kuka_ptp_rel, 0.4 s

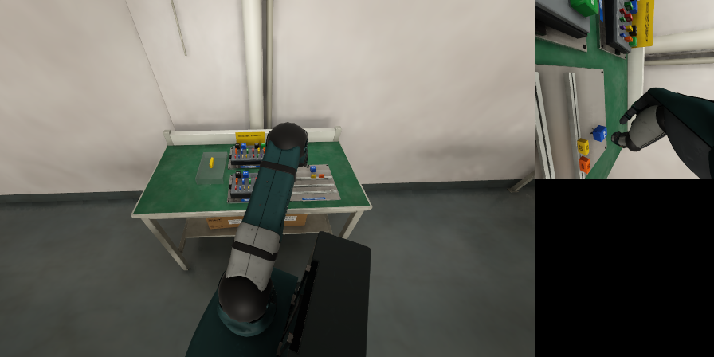R joints 87 52 89 -14 -56, 82 -709 912, -48 -46 -75, 71 -71 -1, 10, tips 15 30 124, 15 65 125, 6 44 74. Torso joints 666. Base. Head -68 46. Camera -29 99 1618, 26 -64 -72, -93 -38 0

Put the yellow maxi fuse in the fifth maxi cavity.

PTP_REL {A1 0.02, A2 -0.05, A3 0.07, A4 -0.04, A5 0.00}
GRIP(9.9)
SET_base({forward 98.0, left -9.1, turn_left -11.12})
